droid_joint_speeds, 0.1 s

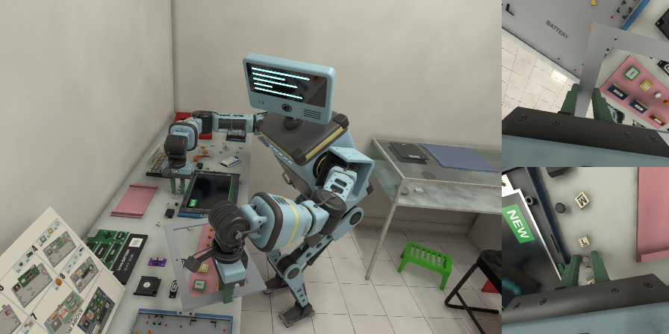R joints 127 22 -86 81 90 -94 -3, 591 -97 14, 0 0 -100, 88 -47 0, 23. L joints 137 45 -84 42 85 -105 -8, 636 508 113, -1 1 -100, -9 -100 -1, 26. Torso joints 257. Base. Camera 862 983 742, -42 -77 -48, -89 44 9

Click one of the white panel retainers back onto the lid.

[0.00, 0.00, 0.00, 0.00, 0.00, 0.00, 0.00, 1.00, 0.00, 0.00, 0.00, 0.00, 0.00, 0.00, 0.00, 1.00, 0.000, 0.000, 0.000, 0.00]
